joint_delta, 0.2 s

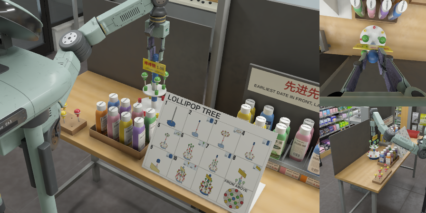R joints -24 113 73 61 76 115 134, 796 -99 305, 0 0 -100, -3 100 0, 28. Torso joints 620. Base. Camera -383 -745 946, 74 39 -55, 49 -87 4

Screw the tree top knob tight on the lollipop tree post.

R502506508497495500662510 T499 B500500500
